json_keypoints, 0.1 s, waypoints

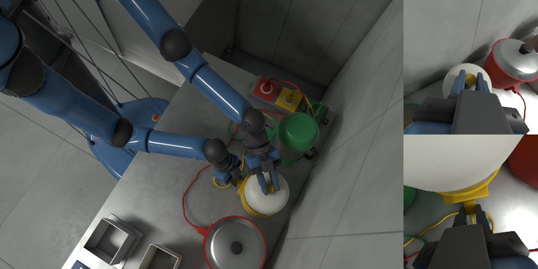R 626 -213 45, 38 -12 -92, -30 -95 0, 25. L 734 -245 211, 48 -65 -60, -81 -59 -1, 27. Base. Camera 609 -449 1174, -12 31 -94, 96 28 -4
{"right": {"points": [580.7, -198.3, 154.7, 632.9, -192.0, 44.6, 619.5, -234.4, 44.8]}, "left": {"points": [676.8, -167.1, 282.0, 714.9, -258.5, 210.3, 753.3, -230.7, 210.9]}, "base": [0.0, 0.0, 0.000]}

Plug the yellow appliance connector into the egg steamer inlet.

{"right": {"points": [580.7, -198.7, 150.2, 633.4, -183.6, 39.0, 614.9, -242.3, 39.4]}, "left": {"points": [680.9, -168.7, 272.8, 709.1, -266.6, 199.7, 767.4, -223.7, 200.6]}, "base": [-0.4, 0.1, 0.000]}
